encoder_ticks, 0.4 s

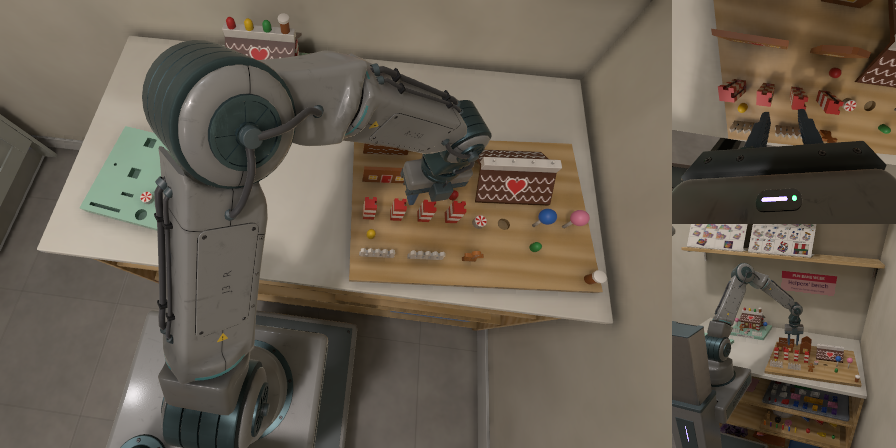R joints 1 37 -46 106 33 51 -80, 461 -286 144, 0 -1 -100, 30 -95 0, 39. Torso joints 524. Base. Camera 144 -149 797, 34 5 -94, 13 -99 0
2064,2470,1530,3253,2426,2630,1135,39,524,0,0,2048

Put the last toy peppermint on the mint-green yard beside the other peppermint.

2225,2550,1562,3068,2422,2724,1067,39,523,0,0,2048
